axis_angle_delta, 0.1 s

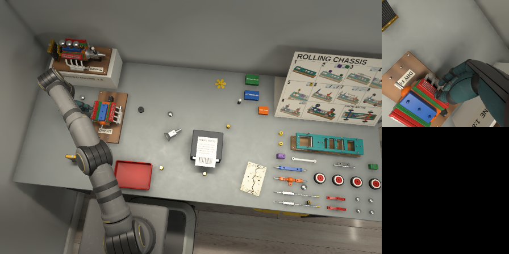R 512 261 101, 0 -69 -73, 6 72 -69, 11, tips 12 28 105, 18 52 106, 3 52 106. Base. Camera 136 -186 1153, 31 3 -95, 11 -99 0

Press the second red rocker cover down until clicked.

position: 0.0 -0.1 0.0; rotation: -0.90 -0.09 0.43 1.2; gripper: 0.1; thumb: 0.0 0.6 0.0; index: 0.0 -0.6 0.0; middle: 0.0 -0.6 0.0
base: 0.0 0.0 0.0
